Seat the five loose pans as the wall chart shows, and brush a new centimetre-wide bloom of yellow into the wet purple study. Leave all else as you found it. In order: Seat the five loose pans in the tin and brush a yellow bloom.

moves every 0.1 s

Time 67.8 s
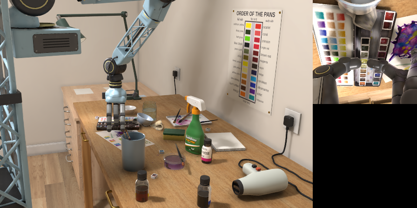C516 R453635643501600496507496400011t500480658i530614665m500514661r470614665e508476598

hold
hold
Rt500501499m500499499
Rt500499500m500499500
Rm500501500
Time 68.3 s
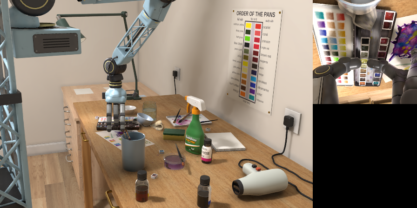C516 R453635643501600496507496400011t500480658i530614665m500515661r470614665e508476598

hold
Rt500497500i500502498m500504500r500502498
Rm500505500
Rt500493501i500504497m500507500r500504497
Rt500494500i500506495r500506495
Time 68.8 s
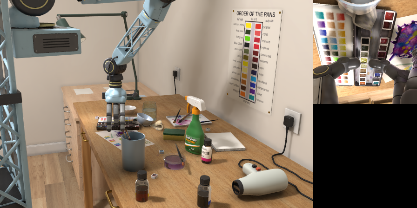C516 R453635643501600496507496400019t500477658i530617663m500520661r470616663e508476598

Rt500494500i500507495r500507495
R500501500i500505496m500501499r500505496
R500499500i500503497r500503497
R500495500
R501489500500502500500t500500501i500502499r500502499
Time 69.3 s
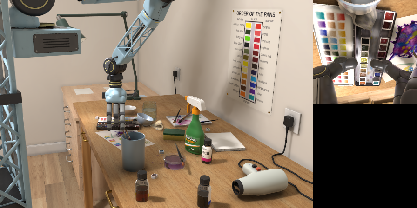C516 R453634643501600496507496400028t500471658i530623658m500522660r470623658e508476598

R501482500499505500500t500503500
R503476500498511500500t500504500e503483490
R505473501498519500500
R509473500497527501500
R512475500496531501500
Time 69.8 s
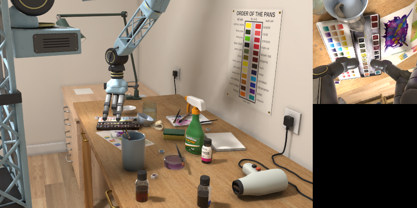C516 R455622643500600493482493402024t500475658i530625657m500522660r470625657e510467593

R514478500496532502500
R516481501496532502500
R517483500496532503500
R518485500497533503500e509496475
R519487500497533503500e510497472
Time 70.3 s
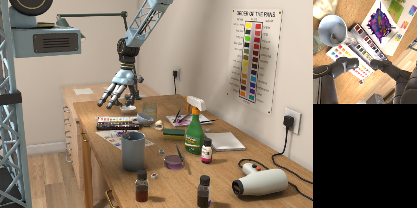C516 R463613643491599489432486428024t500475658i530625657m500522660r470625657e513462582

R521488500498533504500
R522490500498532504500
R523491499499532504500
R524492499499532504500
R526493499499532504500
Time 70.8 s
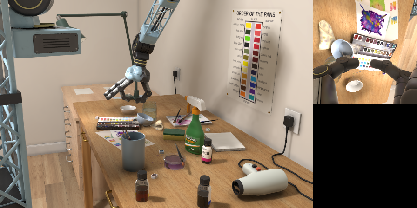C516 R474608643480598495405479478024t500475658i530625657m500522660r470625657e517460568

R528494499500530504500
R530495499501527504500
R530496499501520503500
R529498499500511501500e505507480
R520500500500503500500e504507487
